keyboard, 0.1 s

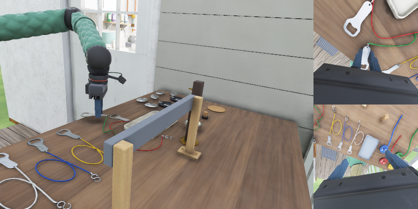R -272 -4 282, 0 100 0, 13 0 -99, 110. L -195 312 727, 0 100 0, 7 0 -100, 20. Camera 348, 3 33 94, 100 -9 0

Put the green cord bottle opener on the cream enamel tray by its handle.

L> d6 r6 s1 e4 x20
